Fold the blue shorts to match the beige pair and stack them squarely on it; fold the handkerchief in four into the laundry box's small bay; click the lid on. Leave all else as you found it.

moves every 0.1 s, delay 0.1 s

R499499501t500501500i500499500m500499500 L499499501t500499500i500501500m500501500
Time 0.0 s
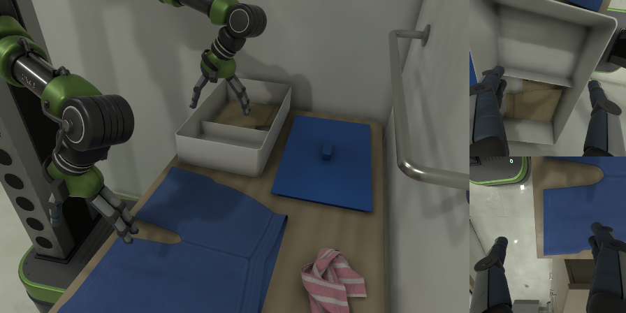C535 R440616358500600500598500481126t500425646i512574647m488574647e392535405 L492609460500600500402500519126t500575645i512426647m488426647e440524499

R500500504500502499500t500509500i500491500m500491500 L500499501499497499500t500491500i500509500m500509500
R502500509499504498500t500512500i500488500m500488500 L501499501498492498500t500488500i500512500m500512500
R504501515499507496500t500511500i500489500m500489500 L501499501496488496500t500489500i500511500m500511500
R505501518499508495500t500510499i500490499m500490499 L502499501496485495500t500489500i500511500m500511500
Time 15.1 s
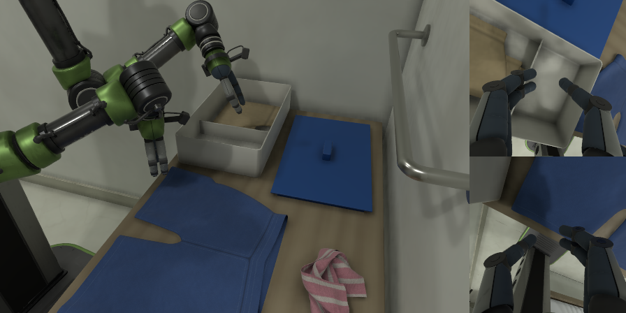C535 R457622414500600500532500405035t500473646i512526647m488526647e387586360 L504607460541590487502485401035t500527646i512474647m488474647e410595449

R502503506
R506505513
R509508519
R510510521
R508514519
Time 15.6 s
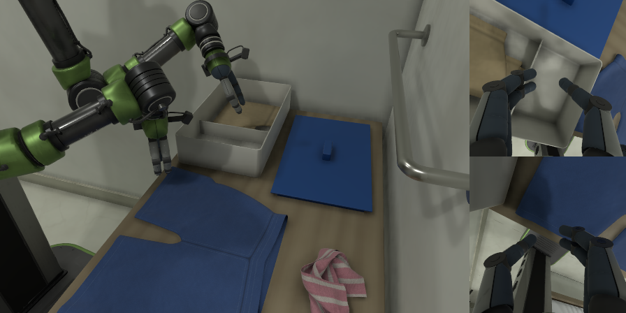C535 R460625418500600500532500405035t500473646i512526647m488526647e390583363 L504608460541591487502485401035t500527646i512474647m488474647e410595449

R507516517 L498499500
R506518514
R505519512
R504521509
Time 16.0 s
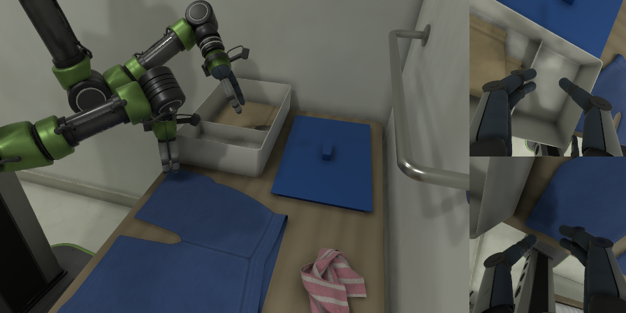C535 R462630424500600500532500405035t500473646i512526647m488526647e393581366 L504608460541591487502485401035t500527646i512474647m488474647e410595449

R502520506
R501514503
hold
hold
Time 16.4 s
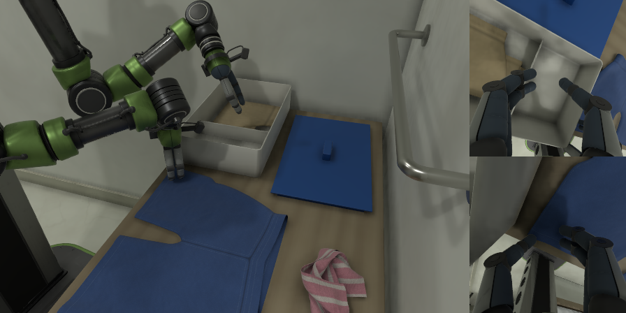C535 R463637426500600500532500405035t500473646i512526647m488526647e394580367 L504608460541591487502485401035t500527646i512474647m488474647e410595449

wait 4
R498499500
hold
hold
hold
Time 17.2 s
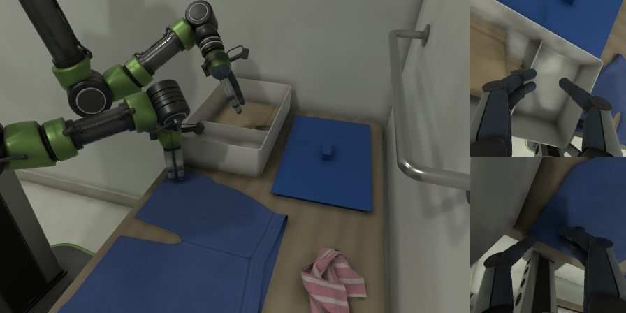C535 R463637427500600500532500405035t500473646i512526647m488526647e394580367 L504608460541591487502485401035t500527646i512474647m488474647e410595449

R499499499
R499500499
R499502499
R499503500
R499504500
R499503500
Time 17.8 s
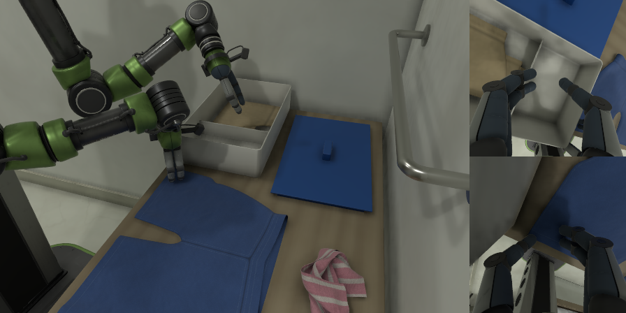C535 R463638426500600500532500405035t500473646i512526647m488526647e394580367 L504608460541591487502485401035t500527646i512474647m488474647e410595449

R499503500
R499504499
hold
R499503499
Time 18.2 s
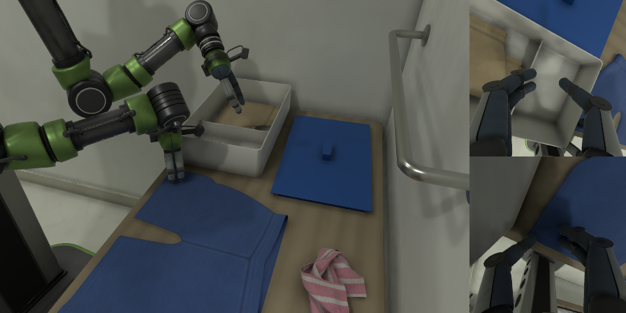C535 R463638427500600500532500405035t500474645i512526646m488526646e394580367 L504608460541590487502485401035t500527646i512474647m488474647e410595449

R499502500
Rt500499500
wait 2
Rt500504500i500496500m500496500
hold
Rt500504500i500496500m500496500
Rt500504500i500496500m500495500
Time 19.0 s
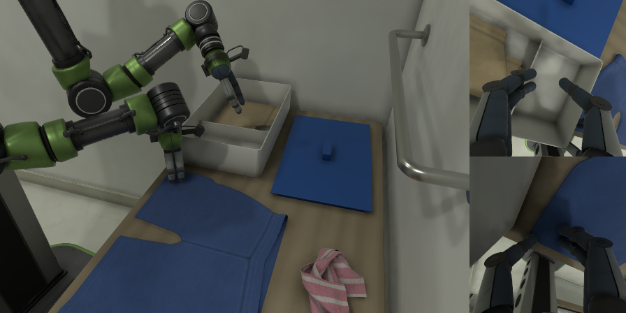C535 R463638427500600500532500405030t500477645i512523646m488523646e394580367 L504608460541591487502485401035t500527646i512474647m488474647e410595449

Rt500504500i500496500
Rt500504500i500496500m500495500
Rt500504500i500496500m500495500
Rt500504500i500496500
Rt500504500i500496500m500495500
R498503499t500504500i500496500m500495500
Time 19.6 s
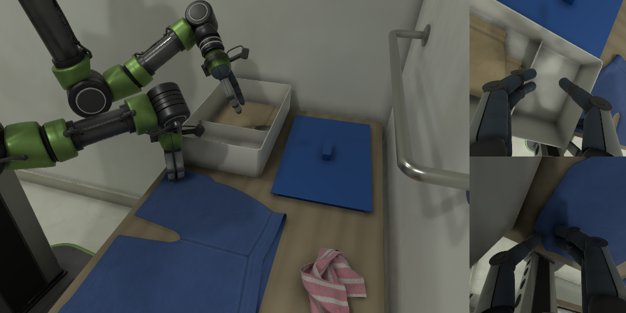C535 R463638427500600500532500405019t500483645i512518646m488518646e394580367 L504608460541590487502485401035t500527646i512474647m488474647e410595449

R498502499t500504500i500496500m500495500
Rt500504500i500496500m500495500
Rt500504500i500496500m500495500
Rt500504500i500496500m500495500
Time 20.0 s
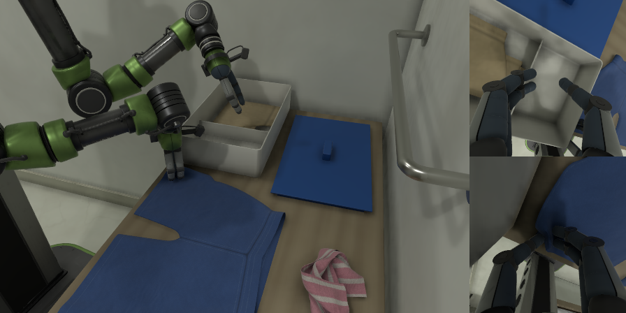C535 R463638426500600500532500405010t500487645i512514646m488514647e394580367 L504608460541591487502485401035t500527646i512474647m488474647e410595449

Rt500504500i500496500m500495500
Rt500504500i500496500m500495500
Rt500504500i500496500m500495500
Rt500504500i500495500m500494500
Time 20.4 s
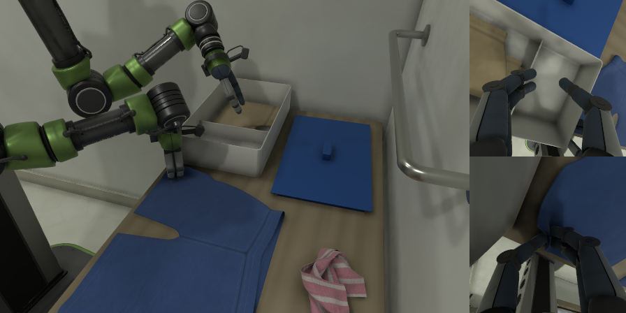C535 R463638426500600500532500405002t500491646i512510647m488510647e394580367 L504608460541590487502485401035t500527646i512474647m488474647e410595449

Rt500505500i500495500m500499499
Rt500500499i500494500
Rt500500499i500493499
R498502499t500508496i500494497m500493497
Rt500521489i500485492m500483493
Rt500532480i500477486m500475487
Rt500534477i500473485m500472485
R498502500
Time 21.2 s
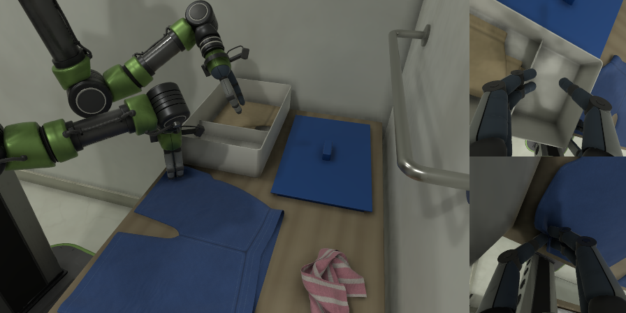C535 R463638426500600500532500405000t500492645i512507646m488510646e394580367 L504608460541590487502485401035t500527646i512474647m488474647e410595449

Ri500474485
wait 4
R499502499
hold
hold
hold
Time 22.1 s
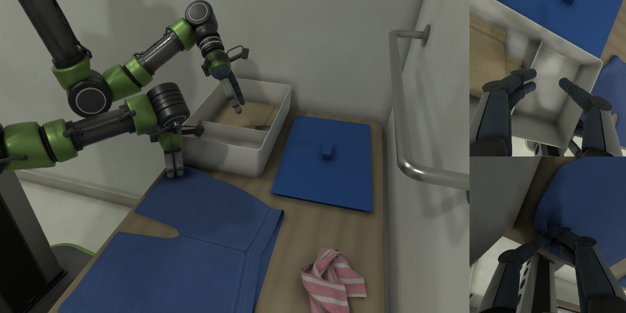C535 R463638427500600500532500405000t500493645i512507646m488509646e394580367 L504608460541590487502485401035t500527646i512474647m488474647e410595449

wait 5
R499500499 L500499499t500497499i500502499m500502499
R499498499501501499500 L500499498501501501500t500488496i500509497m500509497
R499495498502502499500 L501499497502501502500t500496499i500503499m500503499
R499493497 L501499496502502502500t500487496i500510498m500510498
R499492497502502499500 L502499495502502502500t500500501i500500501m500500501
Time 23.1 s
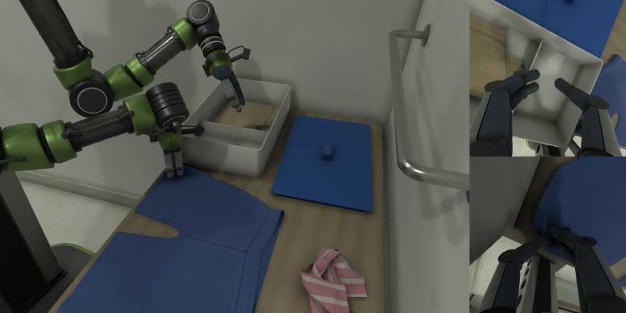C535 R463637426501600502530501405000t500493645i512507646m488509646e393581366 L504608459539591488502487401022t500519643i512480645m488480645e411594449

R499492496503501499500 L502499494501502502500t500505502i500497502m500497502
R499492496503501499500 L502499493502502502500i500495502m500495502
R499492495503501499500 L503499492502502502500
R499492494502502499500 L503499491502502502500
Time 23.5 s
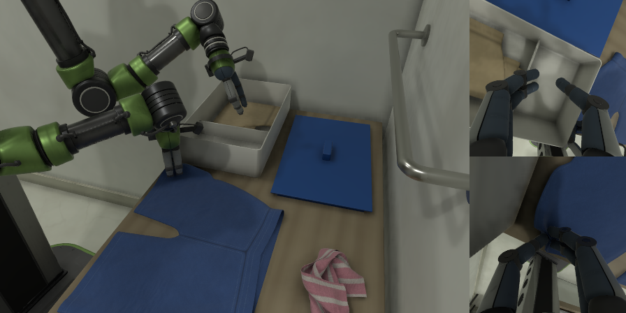C535 R463635425502600505529504404000t500493645i512507646m488509646e392582364 L505608457536593489499489401028t500523645i512478647m488478647e413594449

R499492493502502500500 L504499490502501502500
R499492493503503500500 L504499489502502503500
R499492492504503499500 L505498488502502503500
R499492490505504499500 L505498486502503503500
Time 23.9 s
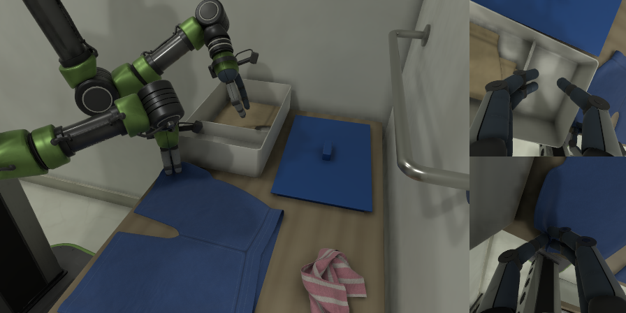C535 R464632423502600508526507404000t500493645i512507646m488509646e390584362 L507608454533594491497491400029t500523645i512478647m488478647e416593449

R499492488505505499500 L506499484502503504500
R499492486506506499500 L507500481502503504500
R499492485506506499500 L509500479502504504500
R499493483506506499500 L509500476503504504500
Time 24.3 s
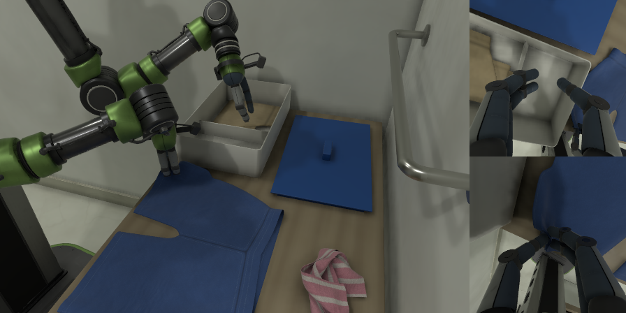C535 R464630418504599515520514403000t500493645i512507646m488509646e386586358 L510608448528596492494493400029t500523645i512478647m488478647e420592449

R499493483507506499500 L509501474503504505500
R499494483507507499500 L509501472503504505500
R498494484507507499500 L510501471502504505500
R498496486506506499500 L509501470502504504500
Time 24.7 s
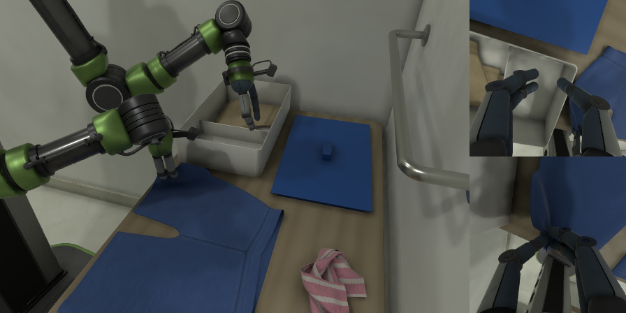C535 R464627413506597523512522403000t500494644i512507646m488508646e382589353 L514609438521598494490496401029t500523645i512478647m488478647e426590447

R499496488505505499500 L509502469502504504500
R499497489505505500500 L509503466502504503500
R499497489505504500500 L509504464502504503500
R498498489505504500500 L509505461502503504500
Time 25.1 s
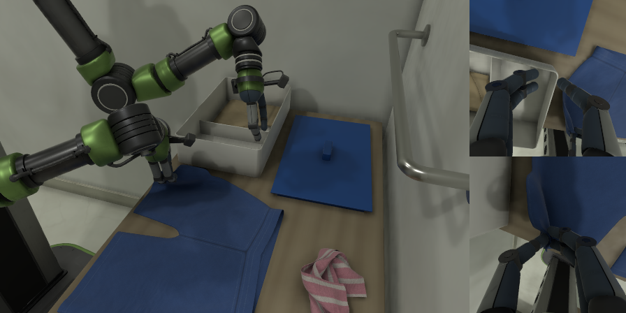C535 R464626409508596528507528404000t500494644i512507646m488508646e379591350 L518610427516599495485498401029t500523645i512478647m488478647e431588443

R498498490504504500500 L509505461502503504500
R498498491504504500500 L508506461501504504500
R498498492505504500500 L507506463501504503500
R498499492505504500500 L505507466501504503500
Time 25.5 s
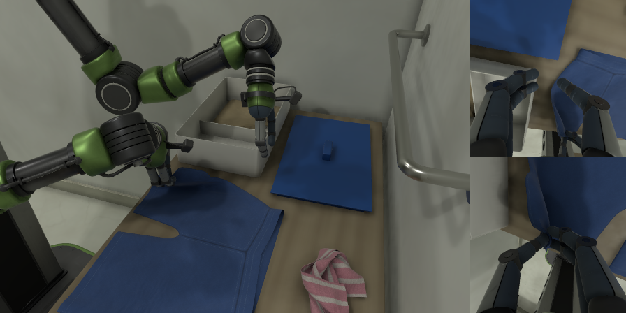C535 R464626406509594533502533406000t500494644i512507646m488508646e376592348 L521612414511599497481499402029t500523645i512478647m488478647e437586438

R499499493504504500500 L504507469502504503500
R499499495504504500500 L503508473501503503500
R499499496503503500500 L502508476501503503500
R498500496502502500500 L501509480
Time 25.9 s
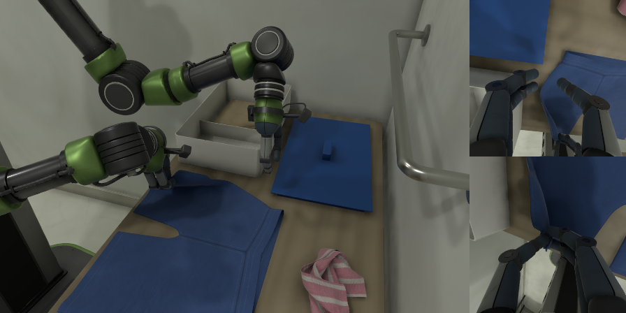C535 R464626404511592537498538407000t500494644i512507646m488508646e374592347 L523616404507600498477500403029t500523645i512478647m488478647e441583434

L501510482501502502500
R499499497501501499500 L501511483
R499499498501501500500 L500513484501501502500
R499499497501501500500 L500513485500501502500
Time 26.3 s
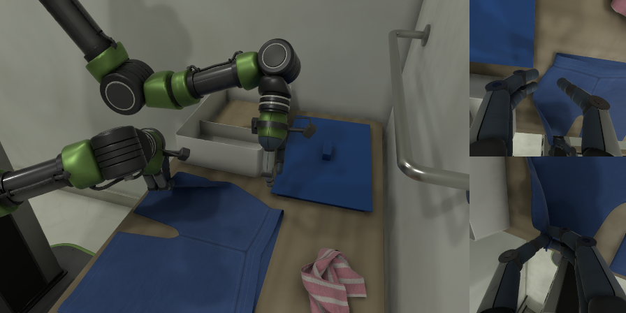C535 R464626403511592538497539408000t500494644i512507646m488508646e373593346 L524620398504600499475500403029t500523645i512478647m488478647e443582432

R499500498501501500500 L500513486500502502500
R499500498501501500500 L500514488
R499499498501501500500 L499514489501501501500
R499499498501501500500 L499515491501501501500
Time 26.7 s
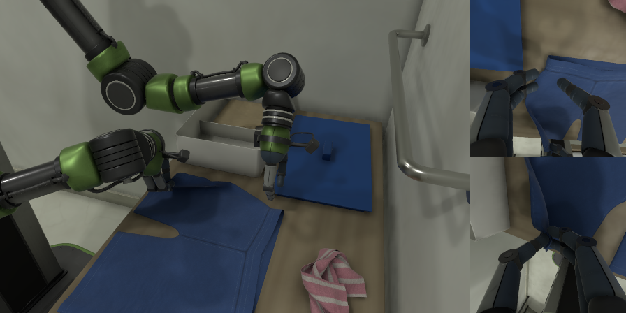C535 R464626402512591539495540408000t500494644i512507646m488508646e373593346 L524625394502600499473500404029t500523645i512478647m488478647e444581430

L499514492
R499500499501501500500 L499514494500501501500
L499513495500501501500
L499508497
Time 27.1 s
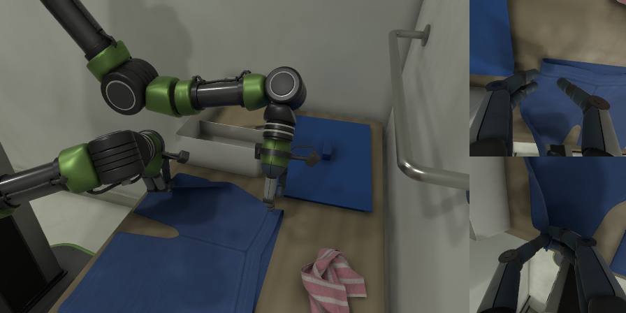C535 R464626402512591540494541409000t500494644i512507646m488508646e372593346 L524630391500600500472500404029t500523645i512478647m488478647e445580429

R498499500
L499500499
hold
hold
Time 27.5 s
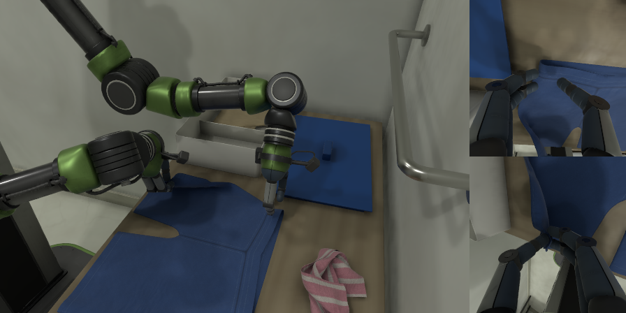C535 R464626402512591540494541409000t500494644i512507646m488508646e372593346 L524631391500600500472500404029t500523645i512478647m488478647e445580429

hold
hold
L498498500
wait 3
L498504498
L497510497
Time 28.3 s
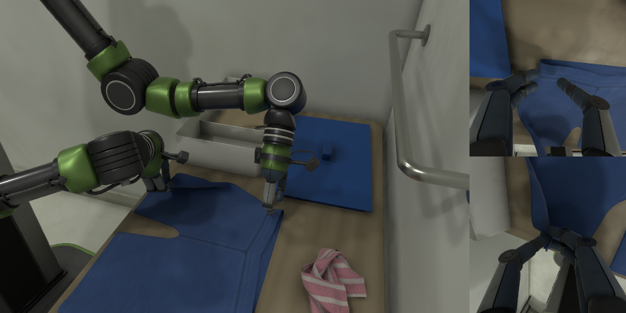C535 R464626402512591540494541409000t500494644i512507646m488508646e372593346 L524631391500600500472500404029t500523645i512478647m488478647e445580429

L497515497
L497515497
L497510498
hold
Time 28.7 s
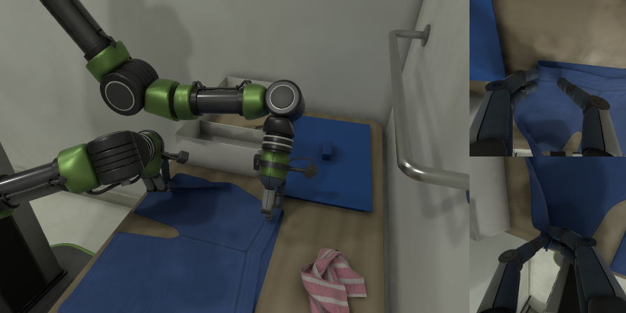C535 R464626402512591540494541409000t500494644i512507646m488508646e372593346 L523636390500600500472500404029t500523645i512478647m488478647e444581428

hold
hold
hold
L499500500
L499501500
